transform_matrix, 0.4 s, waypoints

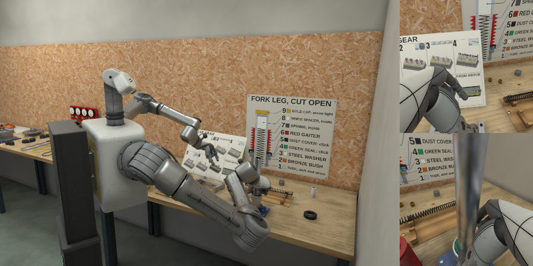R 696 -72 103, 16 50 -85, 94 -35 -3, 21, tips 15 25 122, 17 78 123, 7 47 80, -11 44 71. L 663 240 173, 29 -41 -87, -82 -58 1, 31, tips 13 -18 134, 17 -83 135, 6 -47 80, -11 -44 71. Base. Camera -209 -1008 741, 51 82 -26, 85 -53 0
right matrix: 0.310 0.938 0.158 0.696 0.795 -0.346 0.498 -0.072 0.522 -0.029 -0.853 0.103; gripper: 0.021; thumb: 0.015 0.025 0.122; index: 0.017 0.078 0.123; middle: 0.007 0.047 0.080; ring: -0.011 0.044 0.071
left matrix: 0.503 -0.816 0.286 0.663 -0.704 -0.579 -0.411 0.240 0.501 0.005 -0.866 0.173; gripper: 0.031; thumb: 0.013 -0.018 0.134; index: 0.017 -0.083 0.135; middle: 0.006 -0.047 0.080; ring: -0.011 -0.044 0.071
base: 0.000 0.000 0.000

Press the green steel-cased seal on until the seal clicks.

right matrix: 0.310 0.938 0.158 0.696 0.795 -0.346 0.498 -0.072 0.521 -0.029 -0.853 0.103; gripper: 0.012; thumb: 0.016 0.032 0.120; index: 0.019 0.067 0.121; middle: 0.007 0.047 0.078; ring: -0.011 0.043 0.070
left matrix: 0.503 -0.816 0.286 0.663 -0.704 -0.579 -0.412 0.240 0.501 0.006 -0.865 0.173; ring: -0.011 -0.043 0.071
